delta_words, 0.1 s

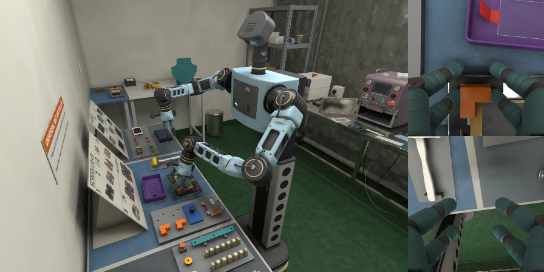R -200 564 1174, 9 100 2, -26 0 97, 42, tips 19 -29 131, 19 29 131, -19 29 131, -19 -29 131. L -133 670 817, -37 91 -17, -40 1 92, 27, tips 19 22 131, 19 -21 131, -19 -24 131, -19 24 131. Base. Camera 708, 0 45 89, 100 1 0

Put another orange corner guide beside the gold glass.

R right 0 open 1t500499500i500500500m500500500r500500500 L right 0 open 3t500503500i500496500m500518494r500484495 B500500500
